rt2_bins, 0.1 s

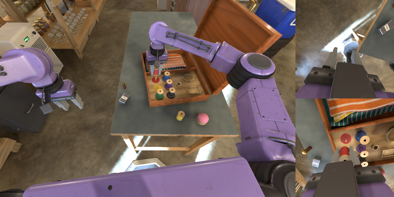R 586 -108 107, 0 0 -100, 2 -100 0, 29. L 389 255 162, 0 0 -100, 2 -100 0, 46. Base. Camera 119 -8 583, 53 -7 -84, -12 -99 0

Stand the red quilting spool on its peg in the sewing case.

0 129 128 122 128 128 128 189 128 128 128 128 128 128 130 128 128 128
